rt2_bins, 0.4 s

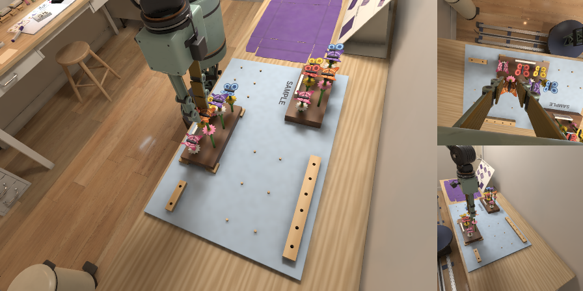R 760 156 1057, 2 0 -100, -94 33 -2, 38. Base. Camera 1179 317 1531, -53 -17 -83, -7 99 -15

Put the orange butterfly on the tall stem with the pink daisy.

0 127 129 120 129 128 127 202 128 128 128
